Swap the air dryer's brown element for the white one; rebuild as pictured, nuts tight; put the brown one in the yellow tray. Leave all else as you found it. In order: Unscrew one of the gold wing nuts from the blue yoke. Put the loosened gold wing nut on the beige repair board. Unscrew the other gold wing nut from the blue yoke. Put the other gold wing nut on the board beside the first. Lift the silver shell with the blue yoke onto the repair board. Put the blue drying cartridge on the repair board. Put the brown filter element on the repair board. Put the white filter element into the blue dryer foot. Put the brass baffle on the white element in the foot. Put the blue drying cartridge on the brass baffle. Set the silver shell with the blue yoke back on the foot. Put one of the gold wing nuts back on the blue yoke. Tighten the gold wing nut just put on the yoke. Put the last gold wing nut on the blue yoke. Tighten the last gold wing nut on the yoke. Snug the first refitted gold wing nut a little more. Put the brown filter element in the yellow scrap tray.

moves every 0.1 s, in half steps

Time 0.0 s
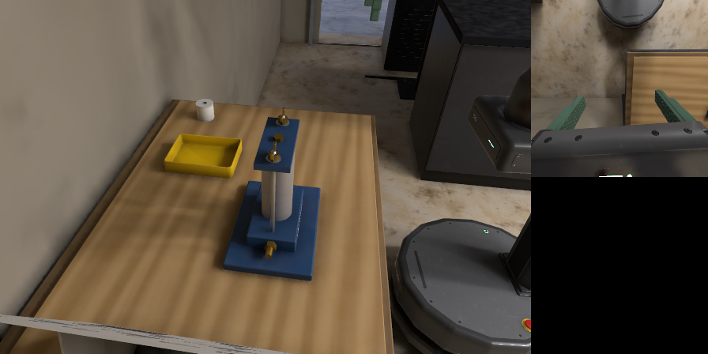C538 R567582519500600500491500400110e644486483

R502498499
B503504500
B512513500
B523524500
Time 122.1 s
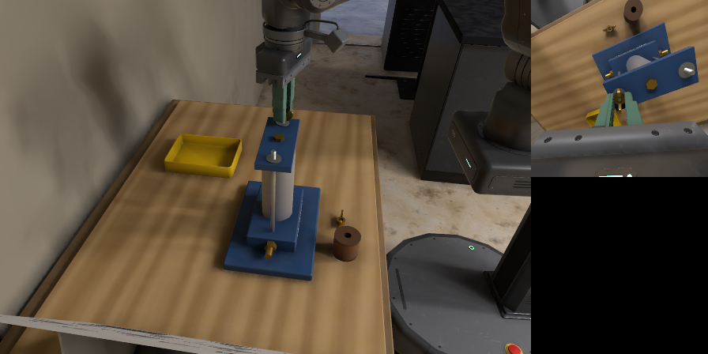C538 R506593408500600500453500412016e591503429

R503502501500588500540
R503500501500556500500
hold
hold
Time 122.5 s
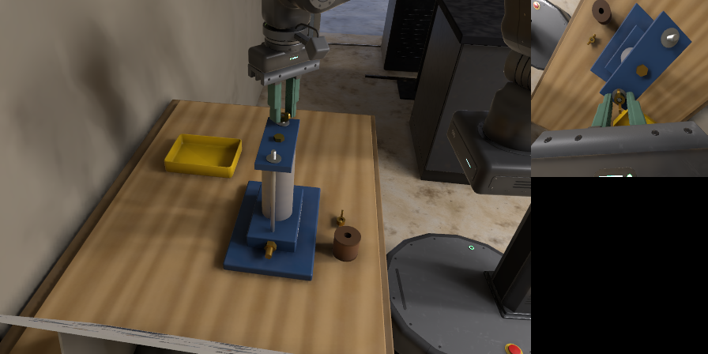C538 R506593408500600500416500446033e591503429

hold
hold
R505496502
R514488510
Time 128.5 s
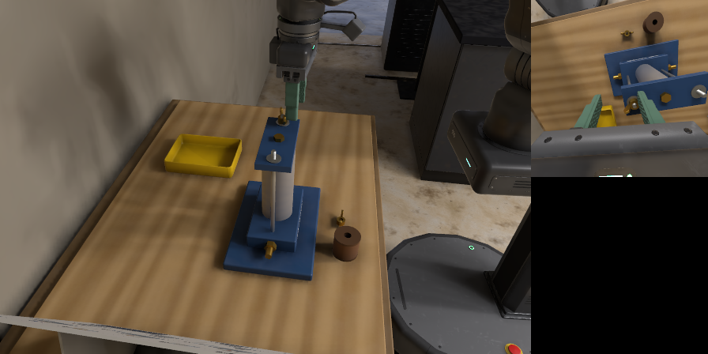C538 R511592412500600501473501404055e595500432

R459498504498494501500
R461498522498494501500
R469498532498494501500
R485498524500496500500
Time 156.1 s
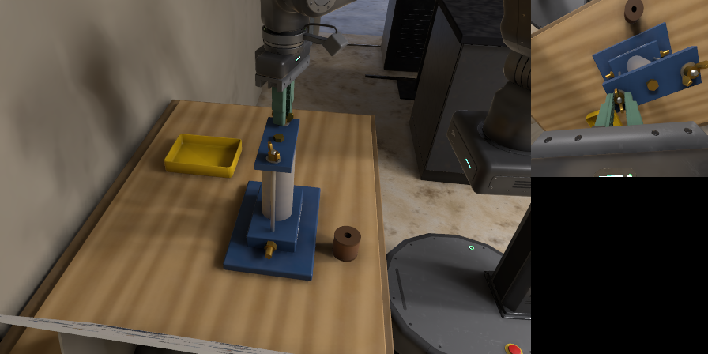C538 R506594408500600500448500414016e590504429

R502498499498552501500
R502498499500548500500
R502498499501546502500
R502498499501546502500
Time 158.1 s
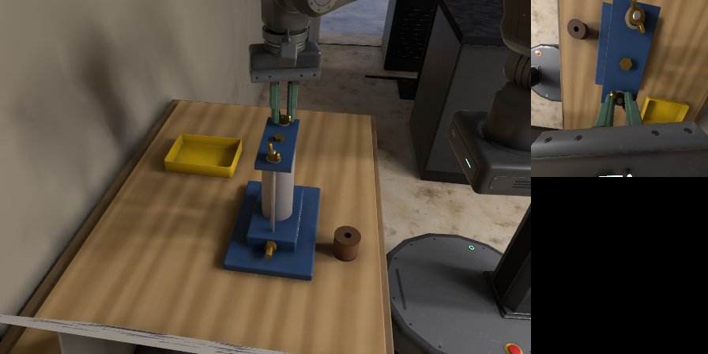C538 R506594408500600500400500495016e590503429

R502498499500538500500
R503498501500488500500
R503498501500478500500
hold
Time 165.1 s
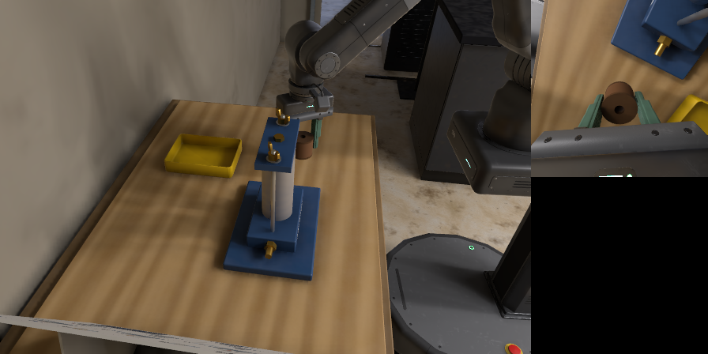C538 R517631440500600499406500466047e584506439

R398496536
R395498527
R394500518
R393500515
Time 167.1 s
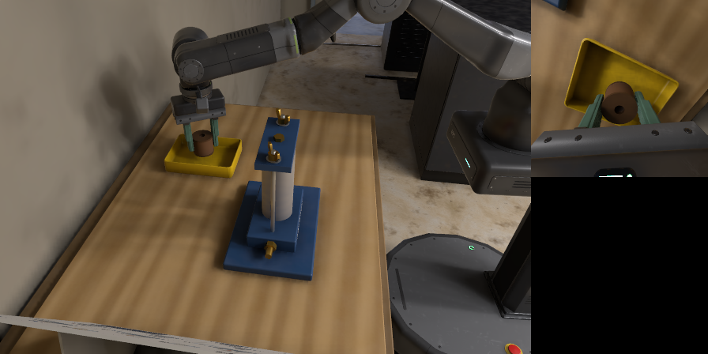C538 R463639452501600500406501467047e550549445

R503532501
R502526499
R502516499
hold
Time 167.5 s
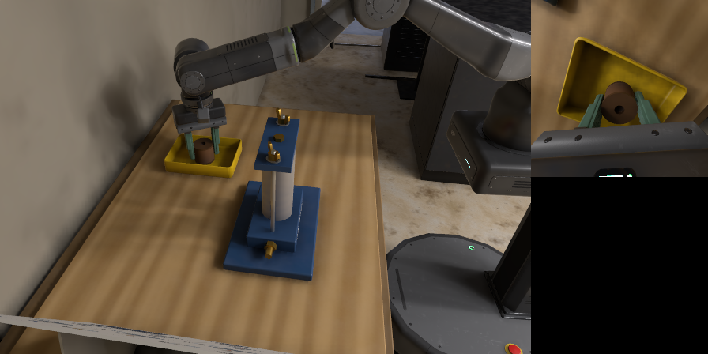C538 R463644452500600500406500467047e549551445

R503502501
hold
hold
R503498501500500500500
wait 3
R502498499500500500517
hold
hold
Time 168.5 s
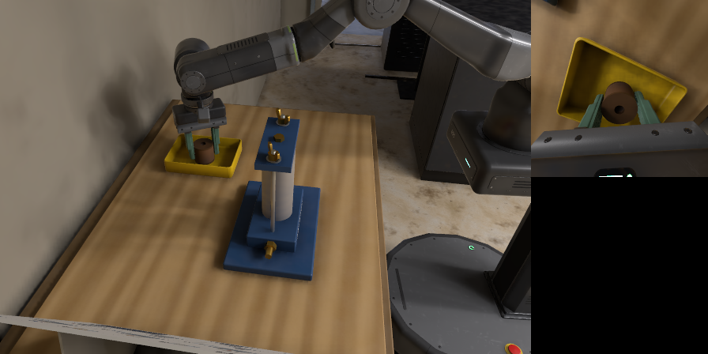C538 R463644452500600500406500467047e549551445

hold
hold
hold
R501494502
R501480502
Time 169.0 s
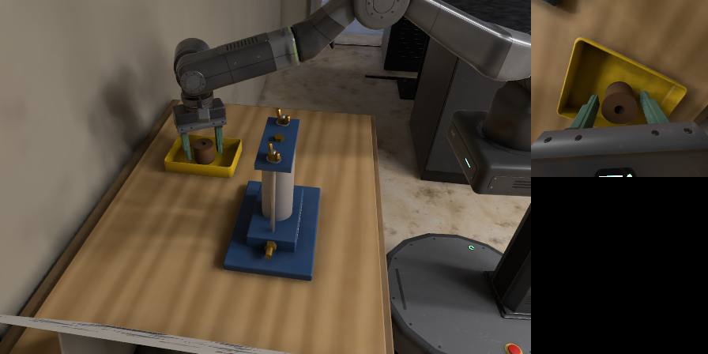C538 R462644452500600500406500467064e549551445

R503460501
R504430501
R513418502
R529426503
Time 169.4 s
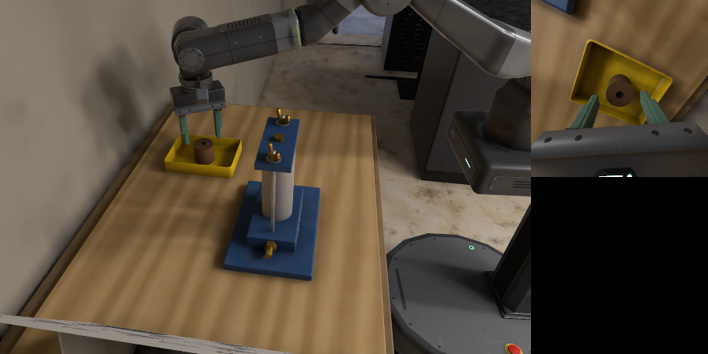C538 R463631452500600500406500467064e552544446

R550442503
R573446502
R585440502
R582430503
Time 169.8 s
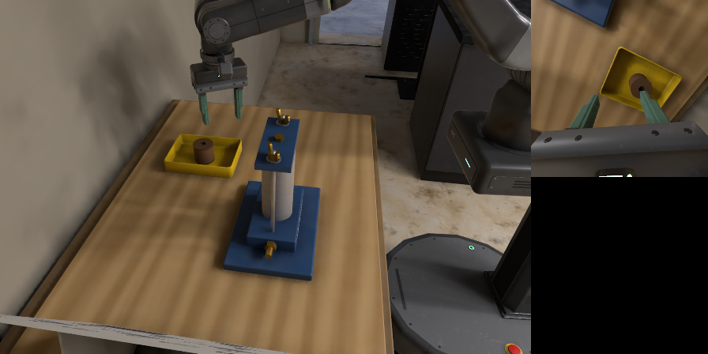C538 R477619452500600500406500467064e564525446

R566432502
R543448502
R523468500
R511486500
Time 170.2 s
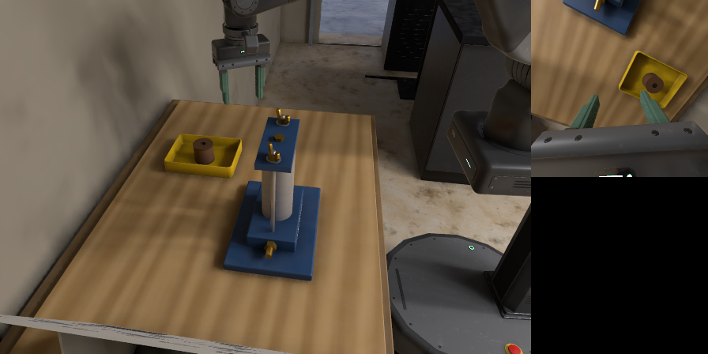C538 R487607452500600500406500467064e573514447

hold
hold
hold
hold
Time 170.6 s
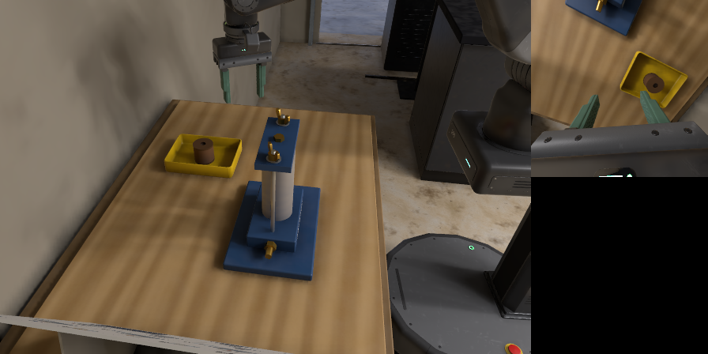C538 R488607452500600500406500467064e574513447

hold
hold
hold
hold
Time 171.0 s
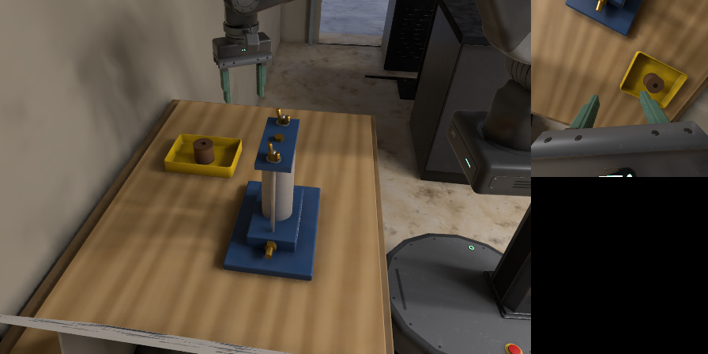C538 R488607452500600500406500467064e573513447

done
